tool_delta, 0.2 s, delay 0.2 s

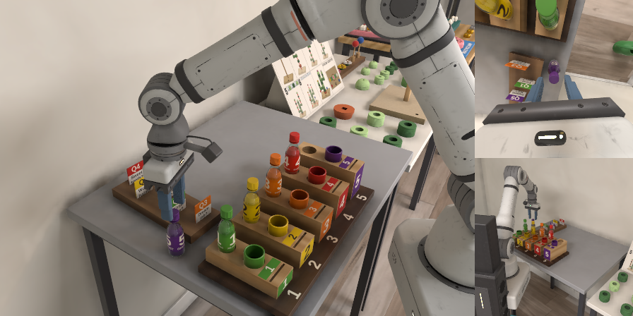R -115 515 627, 0 100 0, -32 0 -95, 42. Base. Camera 1417, 1 54 84, 100 -1 0

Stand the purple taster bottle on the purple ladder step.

R500500523
